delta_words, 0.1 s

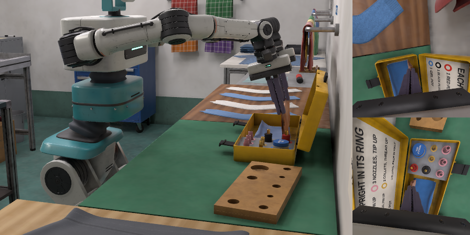R 331 340 1511, 29 96 -2, -92 28 26, 2. L 391 340 1719, 24 96 -15, 92 -28 -27, 2. Base. Camera 1265, 0 23 97, 100 1 0

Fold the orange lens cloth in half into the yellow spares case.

R left 10 down 6 away 3 tipright 2 close 2 L left 10 down 7 away 3 tipright 2 close 2 B500500500
